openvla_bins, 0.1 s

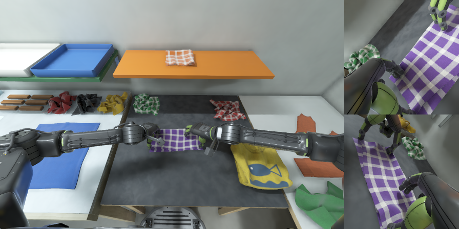R 107 127 668, -11 56 82, -72 -62 33, 71, tips 15 3 124, 24 89 125, 6 89 125, -9 40 66, -22 39 59. L -94 126 677, 0 65 76, -32 72 -62, 78, tips 15 0 125, 24 -93 125, 6 -93 125, -10 -40 66, -21 -39 60. Base. Camera 610, 0 -66 -75

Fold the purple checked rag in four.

128 128 128 128 128 128 191 128 128 128 128 128 128 128 128 128 128 128 128 128 128 128 128 128 128 128 128 128 207 128 128 128 128 128 128 128 128 128 128 128 128 128 128 128 128 128 128
